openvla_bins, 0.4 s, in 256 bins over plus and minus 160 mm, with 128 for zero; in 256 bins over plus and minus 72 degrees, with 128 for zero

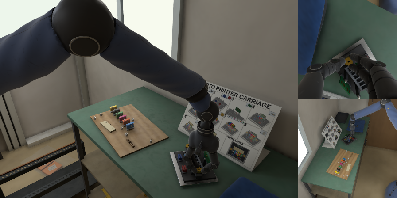R 204 275 894, 1 89 46, -87 -22 44, 10, tips 0 -17 176, 15 16 178, -15 16 178. Base. Camera 736, -1 -88 -47

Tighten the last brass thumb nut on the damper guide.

127 128 127 129 203 168 0 128 128 128 128 128 128 128 128 128 128 128 128
